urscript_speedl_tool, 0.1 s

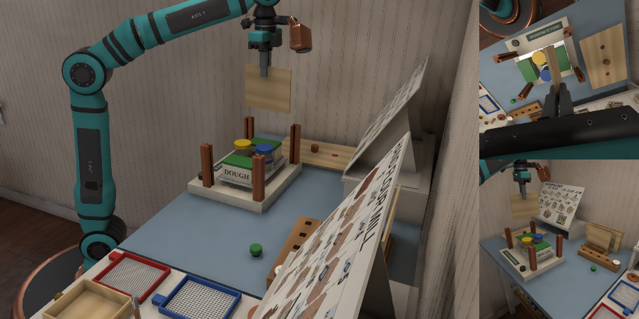R 70 270 1151, 0 100 -1, 58 1 81, 4. Base. Camera 616, -1 44 90, 100 2 0

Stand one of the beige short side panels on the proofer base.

speedl(in_tool([0.029, 0.113, 0.086, 0.03, -0.03, -0.12]), a=5)
rq_move(255)
set_base([0.000, 0.000, 0.00])
